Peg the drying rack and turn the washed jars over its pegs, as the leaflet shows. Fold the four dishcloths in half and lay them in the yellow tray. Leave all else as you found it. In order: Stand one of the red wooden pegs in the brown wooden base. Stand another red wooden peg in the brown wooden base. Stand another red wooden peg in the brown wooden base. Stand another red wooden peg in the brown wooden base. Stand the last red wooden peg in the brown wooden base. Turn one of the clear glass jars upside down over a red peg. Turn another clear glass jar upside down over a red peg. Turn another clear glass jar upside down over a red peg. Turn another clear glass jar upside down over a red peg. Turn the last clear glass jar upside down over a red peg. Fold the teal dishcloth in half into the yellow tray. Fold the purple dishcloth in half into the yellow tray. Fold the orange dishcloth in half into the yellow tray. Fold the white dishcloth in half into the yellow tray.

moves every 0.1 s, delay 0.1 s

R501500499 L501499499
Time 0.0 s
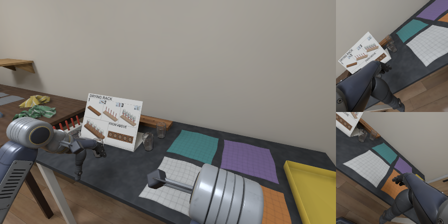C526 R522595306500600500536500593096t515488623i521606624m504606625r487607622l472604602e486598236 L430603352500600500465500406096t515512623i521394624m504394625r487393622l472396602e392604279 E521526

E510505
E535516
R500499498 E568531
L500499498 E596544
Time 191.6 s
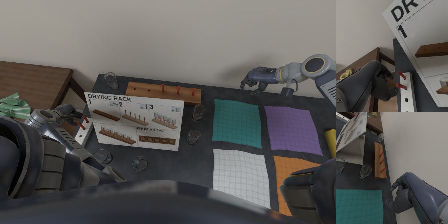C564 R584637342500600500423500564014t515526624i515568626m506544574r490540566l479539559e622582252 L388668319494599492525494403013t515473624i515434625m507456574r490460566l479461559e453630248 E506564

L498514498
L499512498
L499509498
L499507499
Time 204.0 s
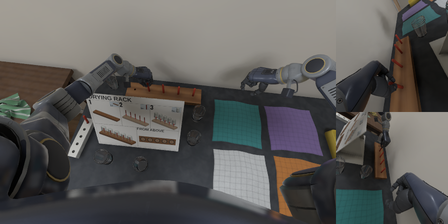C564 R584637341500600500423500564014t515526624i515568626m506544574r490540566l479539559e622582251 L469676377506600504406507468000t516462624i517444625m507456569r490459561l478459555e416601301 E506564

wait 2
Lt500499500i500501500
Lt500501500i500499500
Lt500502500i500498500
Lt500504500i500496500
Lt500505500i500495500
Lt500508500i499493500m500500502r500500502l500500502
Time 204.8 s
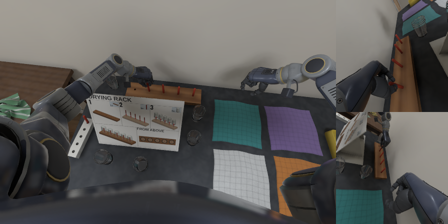C564 R584637341500600500423500564014t515526624i515568626m506544574r490540566l479539559e622582251 L469676377506600504406507468000t516464624i517442625m507456569r490459561l478459555e416601301 E506564

Li499494500m500501503r500501504
Lm500501504r500501504
Lt499502500i499498500m500500502r500500502l500500501
Lm500500502r500500502
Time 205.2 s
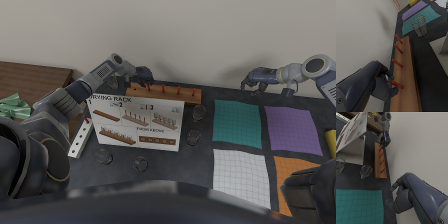C564 R584637341500600500423500564014t515526624i515568626m506544574r490540566l479539559e622582251 L469676377506600504406507468011t516472624i516434625m507457572r490460564l478460557e416601301 E506564

Ll500500501
hold
Ll501501502
hold
L499498499l501501501
L499491499e495494503
L500481499
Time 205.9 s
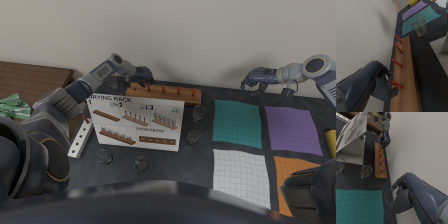C564 R584637341500600500423500564014t515526624i515568626m506544574r490540566l479539559e622582251 L469676377506600504406507468012t515472624i515434625m507457574r490460566l479461560e416601301 E506564

L500470499
L499462498
L497455499e483481502
L494452499e482477503
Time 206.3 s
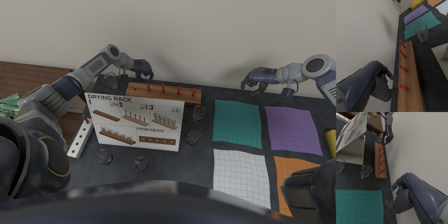C564 R584637341500600500423500564014t515526624i515568626m506544574r490540566l479539559e622582251 L469661377506600505406507468012t515472624i515434625m507457574r490460566l479461560e410596301 E506564

L484456498499499500500
L472463498499497500500
L460476498499495500500
L452488497499493500500e481494485
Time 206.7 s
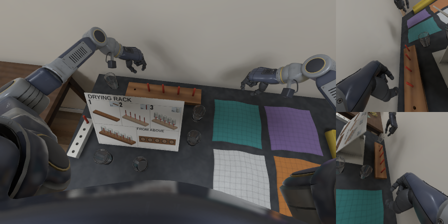C564 R584637341500600500423500564014t515526624i515568626m506544574r490540566l479539559e621582251 L460644377505600504407506464012t515472624i515434625m507457574r490460566l479461560e400588299 E506564

L450496497499493501500e483495484
L450498497499494501500e487496486
L450499497499494501500e489497487
L450499497499494501500e490497489
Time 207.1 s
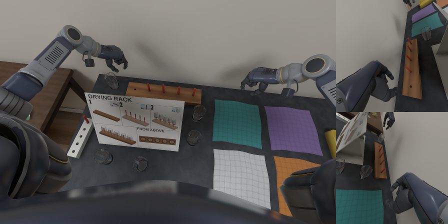C564 R584637341500600500423500564014t515526624i515568626m506544574r490540566l479539559e622582251 L438642376504600503411505455012t515472624i515434625m507457574r490460566l479461560e393586292 E506564

L450498497499494501500e491496491
L449498497499493501500e492495491
L450499495499493501500e493495493
L451499492499493501500e493496492
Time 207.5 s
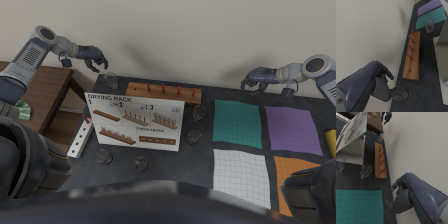C564 R584637341500600500423500564014t515526624i515568626m506544574r490540566l479539559e622582251 L415641375502600502416503446012t515472624i515434625m507457574r490460566l479461560e388584286 E506564

L452500487499491502500e491497487
L455501481498490502500e490498481
L463501475499487501500e489502472
L471502470500484500500e489506462
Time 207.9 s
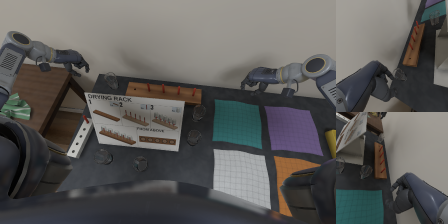C564 R584637341500600500423500564014t515526624i515568626m506544574r490540566l479539559e622582251 L395642368500600500425500434012t515472624i515434625m507457574r490460566l479461560e384583279 E506564

L480503465500483500500e490508456
L488504462500483500500e493508452
L496505459500483500500
L500505458500483500500
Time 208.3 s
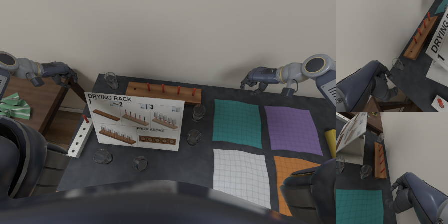C564 R584637341500600500423500564014t515526624i515568626m506544574r490540566l479539559e622582252 L387644353500600501444501417012t515472624i515434625m507457574r490460566l479461560e380586259 E506564

L502506460500483500500
L503507463499484500500e508504458
L505510472499488502500e503493470
L506513480498492503500e487464486
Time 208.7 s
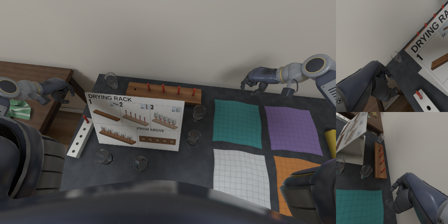C564 R584637342500600500423500564014t515526624i515568626m506544574r490540566l479539559e622582252 L388647336500600500467500406012t515472624i515434625m507457574r490460566l479461560e383590237 E506564

L506518483497494504500e481454498
L508527486496497507500e488472507
L513532490496499508500e496496513
L512527495496500507500e500508513
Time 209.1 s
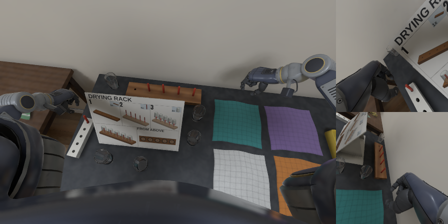C564 R584637342500600500423500564014t515526624i515568626m506544574r490540566l479539559e622582252 L391657329491599495474493404012t515472624i515434625m507457574r490460566l479461560e378576235 E506564

L509518498497500505500e501510510
L504509499499500503500
hold
hold
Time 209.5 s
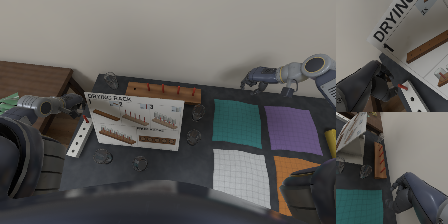C564 R584637342500600500423500564014t515526624i515568626m506544574r490540566l479539559e622582252 L394664329484598492475488404012t515472624i515434625m507457574r490460566l479461560e378579239 E506564

hold
L499502499
L499506499
L499509498499500500500
L498511498
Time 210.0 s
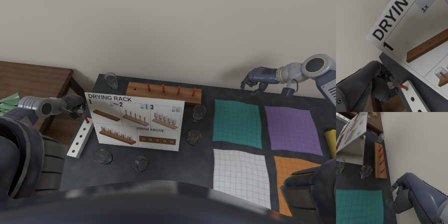C564 R584637342500600500423500564014t515526624i515568626m506544574r490540566l479539559e622582252 L394665329485598492475488404012t515472624i515434625m507457574r490460566l479461560e378580239 E506564

L498513498
L498514498
L497513498
L498512498
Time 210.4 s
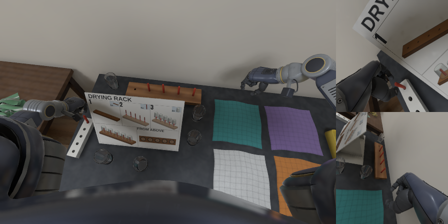C564 R584637342500600500423500564014t515526624i515568626m506544574r490540566l479539559e622582252 L393671328485598491475487404012t515472624i515434625m507457574r490460566l479461560e379583240 E506564

L499509498
L500506498
L499503499
hold
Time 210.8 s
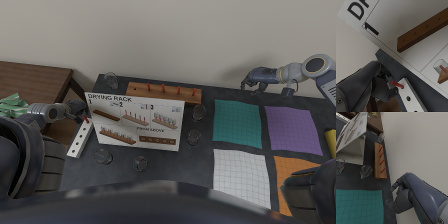C564 R584637342500600500423500564014t515526624i515568626m506544574r490540566l479539559e622582252 L392675328485598491475487404012t515472624i515434625m507457574r490460566l479461560e380585240 E506564

hold
hold
Lt500496500i500504500
hold
Li500504500
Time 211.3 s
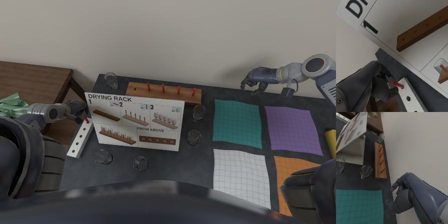C564 R584637342500600500423500564014t515526624i515568626m506544574r490540566l479539559e622582252 L392676328485598491475487404011t515472624i515434625m507457574r490460566l479461560e380585240 E506564

Lt500497500i500504500
Li500504500
Lt500497500i501504500
Lt500497500i501504500
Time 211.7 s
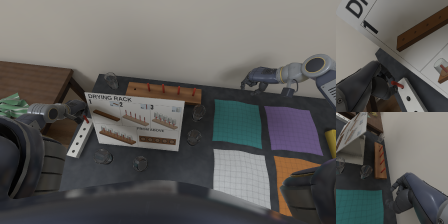C564 R584637342500600500423500564014t515526624i515568626m506544574r490540566l479539559e622582252 L392676328484598491475487404003t515467624i516440625m507457574r490460566l479461560e380585240 E506564

Lt500497500i501504500
Lt500498499i500503499
Lt500497499i500503498m500500498r500499498l500500498
Lt500495499i500505499m500500497r500500497
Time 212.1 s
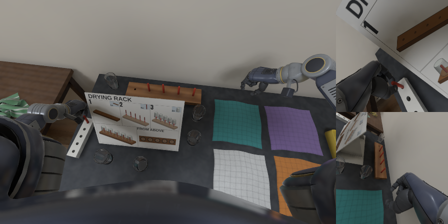C564 R584637342500600500423500564014t515526624i515568626m506544574r490540566l479539559e622582252 L392676328484598491475487404002t515466624i516442625m507457574r490460566l479461560e380585240 E506564

Lm500500497r500500497l500500497
Lm500500497r500500497
hold
Lt501495499r500499498l500499498
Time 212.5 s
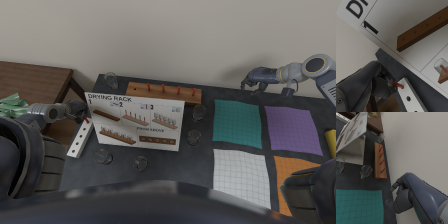C564 R584637342500600500423500564014t515526624i515568626m506544574r490540566l479539559e622582252 L392676328485598491475487404001t515466624i516443626m507457570r490460562l479461556e380585240 E506564

L500499499
L501496499
L502490500
L502484500
L501481500500502499500
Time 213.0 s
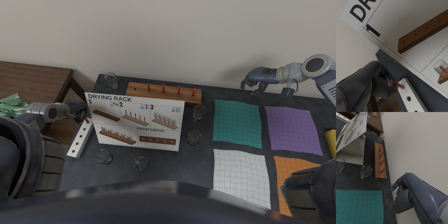C564 R584637342500600500423500564014t515526624i515568626m506544574r490540566l479539559e622582252 L392674328484598491475487404001t515466625i516443626m507457569r490459561l479460555e380584240 E506564

L497481501501504498500
L493477502502506496500
L488470502502508494500
L486464505502511493500
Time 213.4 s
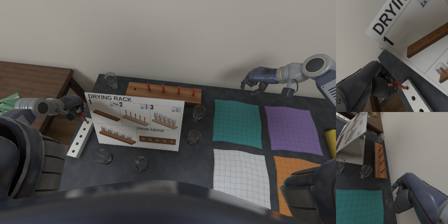C564 R584637342500600500423500564014t515526624i515568626m506544574r490540566l479539559e622582252 L391665329487599493469490405001t515466625i516443626m507457569r490459561l479460555e377578239 E506564

L486459509503513491500
L489463514503514492500
L494473519502516495500e497500522
L499482525501517497500e496499534
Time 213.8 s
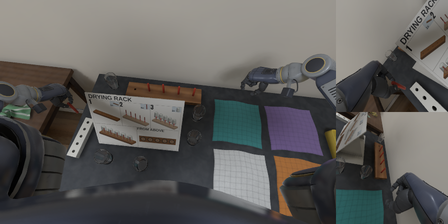C564 R584637342500600500423500564014t515526624i515568626m506544574r490540566l479539559e622582252 L386650332497600498454497411001t515466625i516443626m507457569r490459561l479460555e377575239 E506564

L502489530500517499500e498500541
L505493533500516500500e501501545
L506494534500516500500e504499549
L507494534500517500500e508498551
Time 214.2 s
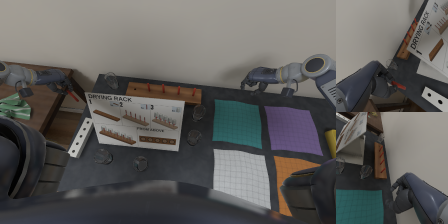C564 R584637342500600500423500564014t515526624i515568626m506544574r490540566l479539559e622582252 L386643347500600500430500428001t515466625i516443626m507457569r490459561l479460555e376575256 E506564

L508494533501517500500e512498552
L511495531501517501500e516498549
L514495528500517501500e519495549
L520496526500515500500
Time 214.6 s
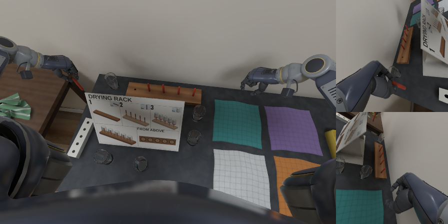C564 R584637342500600500423500564014t515526624i515568626m506544574r490540566l479539559e622582252 L390641362500600500414500449001t515466625i516443626m507457569r490459561l479460555e381574278 E506564

L526496525500513500500
L533496521500510501500
L539497517
L544497513e509500512
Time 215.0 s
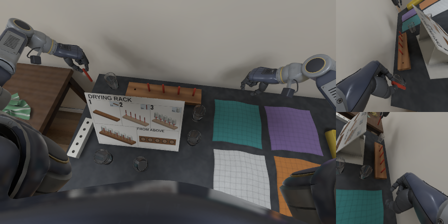C564 R584637341500600500423500564014t515526624i515568626m506544574r490540566l479539559e622582251 L401639373500600500405500468001t515466625i516443626m507457569r490459561l479460555e390573295 E506564

L547498508e506500508
L548499504e504499505
L547500502e505501506
L547500503e508502508
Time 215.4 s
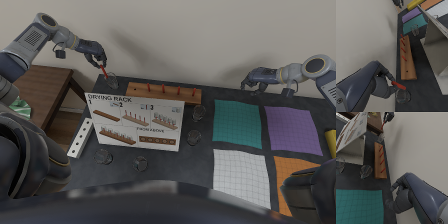C564 R584637341500600500423500564014t515526624i515568626m506544574r490540566l479539559e622582251 L421639378499600499405499468001t515466625i516443626m507457569r490459561l479460555e392573298 E506564

L548503502e511503511
L543508501e512505510
L535516501e514509510
L523521500e513511508
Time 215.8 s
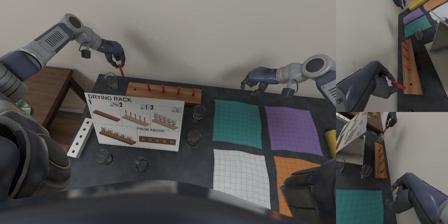C564 R584637341500600500423500564014t515526624i515568626m506544574r490540566l479539559e622582251 L442641379499600499405499468001t515466625i516443626m507457569r490459561l479460555e396574302 E506564

L510520499e510511505
L502514499e506509501
Le503503501
hold
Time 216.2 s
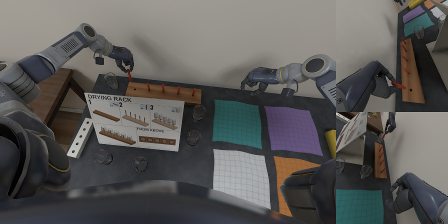C564 R584637341500600500423500564014t515526624i515568626m506544574r490540566l479539559e622582251 L448649380499600499405499468001t515466625i516443626m507457569r490459561l479460555e400578304 E506564

L500499499
hold
L500502499
L499506499500500499500
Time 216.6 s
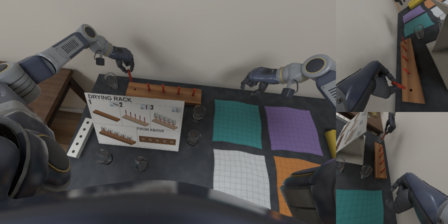C564 R584637341500600500423500564014t515526624i515568626m506544574r490540566l479539559e622582251 L448649380500600500405499468001t515466625i516443626m507457569r490459561l479460555e400578304 E506564

L499511500
L499516500500500498500
L499520500500500498500
L500522500500500498500
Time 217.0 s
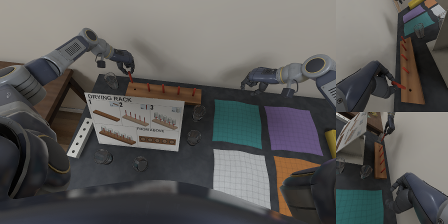C564 R584637341500600500423500564014t515526624i515568626m506544574r490540566l479539559e622582251 L448653380501600500405501468001t515466625i516443626m507457569r490459561l479460555e402582304 E506564

L500523500
L499522499500500499500
L499517500501500498500
L500513499
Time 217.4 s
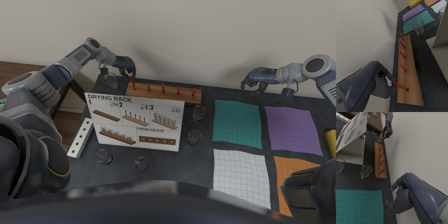C564 R584637341500600500423500564014t515526624i515568626m506544574r490540566l479539559e622582251 L448665381504600499405503468001t515466625i516443626m507457569r490459561l479460555e408588305 E506564

L500508499
hold
hold
hold
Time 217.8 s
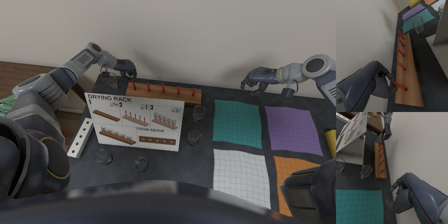C564 R584637341500600500423500564014t515526624i515568626m506544574r490540566l479539559e622582251 L448669381505600500405505468001t515466625i516443626m507457569r490459561l479460555e410590306 E506564

hold
hold
L499498499
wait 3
L499499497
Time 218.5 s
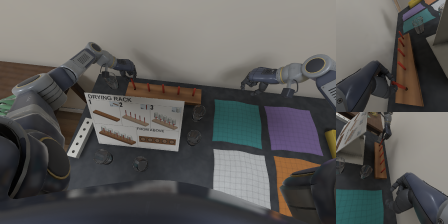C564 R584637341500600500423500564014t515526624i515568626m506544574r490540566l479539559e622582251 L448668381505600500405505468001t515466625i516443626m507457569r490459561l479460555e410590306 E506564

L498500496
L499502496
L500503498
L500503499
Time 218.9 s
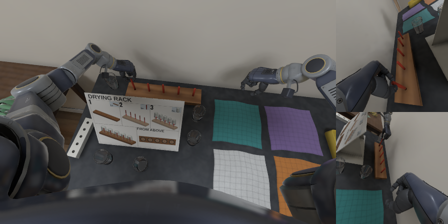C564 R584637341500600500423500564014t515526624i515568626m506544574r490540566l479539559e622582251 L448669380505600500405505468001t515466625i516443626m507457569r490459561l479460555e410590305 E506564

L500503498
L500504498
L500505499
L500505498e506500505
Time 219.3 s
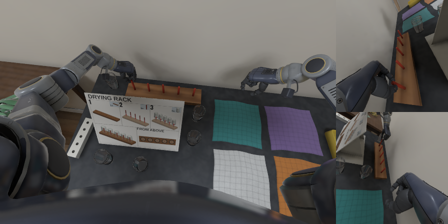C564 R584637341500600500423500564014t515526624i515568626m506544574r490540566l479539559e622582251 L448671380505600500405505468001t515466625i516443626m507457569r490459561l479460555e411591305 E506564

L501506498e507499505
L500506499500500500500e509501505
L500507498
L500505499
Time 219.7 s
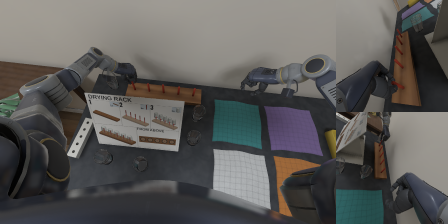C564 R584637341500600500423500564014t515526624i515568626m506544574r490540566l479539559e622582251 L448674380505600500405505468001t515466625i516443626m507457569r490459561l479460555e413592307 E506564

L500503499
L500501498
hold
hold
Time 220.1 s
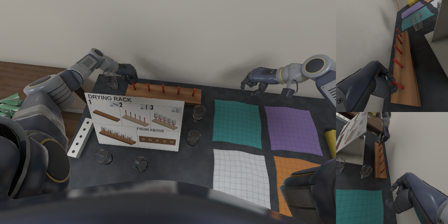C564 R584637341500600500423500564014t515526624i515568626m506544574r490540566l479539559e622582251 L448676381505600500405505468001t515466625i516443626m507457569r490459561l479460555e415593307 E506564

hold
Lt501498499i500502499
Lt499500500i500501500
Lt500502500i500498500
Lt500503500i500497500
Lt500504500i499496500
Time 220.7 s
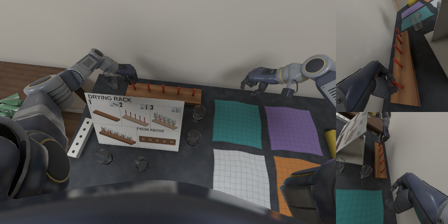C564 R584637341500600500423500564014t515526624i515568626m506544574r490540566l479539559e622582251 L448676380505600499405505468003t515467625i516442626m507457569r490459561l479460555e415593307 E506564

Lt500507500i499491500m500500501r500500501l500500501
Lt500504500i499493500m500500502r500500502l500501502
Li500496499r500501503l501502503
Lm499500502r500501503
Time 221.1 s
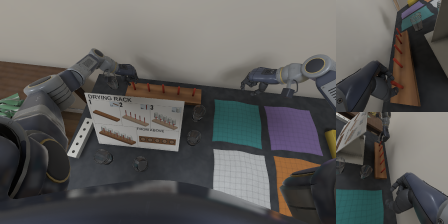C564 R584637341500600500423500564014t515526624i515568626m506544574r490540566l479539559e622582251 L448676380505600499405505468011t515472625i515435626m507457570r491459561l478460555e415593307 E506564

Lm499500502l500500502
Lm500500502r499500502
Lm500500502
Ll500500501
hold
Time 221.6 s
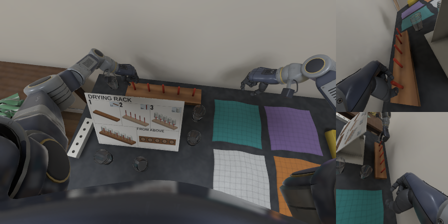C564 R584637341500600500423500564014t515526624i515568626m506544574r490540566l479539559e622582251 L448676380505600499405505468013t515473624i515433625m506457574r490460566l478461559e415593307 E506564

Li500501500
L500495499
L500487499
L499476499
L499466498
